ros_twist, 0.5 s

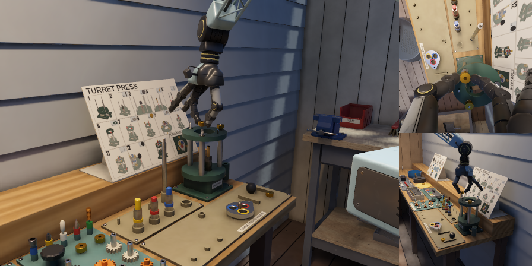R 864 59 266, -2 12 -99, 97 24 1, 22, tips 0 -24 177, 30 126 155, 0 21 178, -30 126 155. Camera -99 604 488, 85 -47 -24, -48 -88 2

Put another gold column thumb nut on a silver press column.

twist: {linear: {x: 0.000, y: -0.002, z: -0.014}, angular: {x: 0.02, y: 0.01, z: 0.00}}
gripper: {position: 0.008}
thumb: {thumb_x: 0.000, thumb_y: 0.000, thumb_z: 0.000}
index: {index_x: 0.000, index_y: 0.000, index_z: 0.000}
middle: {middle_x: 0.000, middle_y: 0.000, middle_z: 0.000}
ring: {ring_x: 0.000, ring_y: 0.000, ring_z: 0.000}
